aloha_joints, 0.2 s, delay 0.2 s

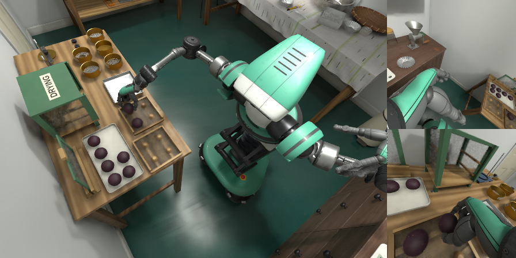R joints 103 85 -72 110 -118 71 -101, 599 -422 52, 23 23 -95, 70 -71 0, 33, tips 15 12 124, 15 77 125, 6 45 64, -10 42 57, -22 41 52. L joints 75 116 31 108 -48 110 -74, 244 286 433, 46 -63 -63, -66 -72 24, 96, tips 15 12 123, 21 -106 124, 4 -106 125, -13 -107 122, -28 -104 102. Torso joints 86. Base. Camera 726 228 891, -34 -38 -86, -82 57 8
[1.315, 2.019, 0.543, 1.893, -0.834, 1.915, -1.294, 1.00, 0.015, 0.012, 0.123, 0.021, -0.106, 0.124, 0.004, -0.106, 0.125, -0.013, -0.107, 0.122, -0.028, -0.104, 0.102, 1.792, 1.485, -1.258, 1.914, -2.053, 1.248, -1.764, 0.35, 0.015, 0.012, 0.124, 0.015, 0.077, 0.125, 0.006, 0.045, 0.064, -0.010, 0.042, 0.057, -0.022, 0.041, 0.052, 0.086, 0.000, 0.000, 0.000]

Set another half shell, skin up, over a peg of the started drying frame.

[1.316, 2.018, 0.543, 1.893, -0.834, 1.915, -1.294, 1.00, 0.015, 0.012, 0.123, 0.021, -0.106, 0.124, 0.004, -0.106, 0.125, -0.013, -0.107, 0.122, -0.028, -0.104, 0.102, 1.737, 1.497, -1.288, 1.924, -2.096, 1.179, -1.727, 0.19, 0.016, 0.020, 0.124, 0.016, 0.069, 0.124, 0.006, 0.044, 0.065, -0.010, 0.042, 0.057, -0.021, 0.041, 0.052, 0.086, 0.000, 0.000, 0.000]
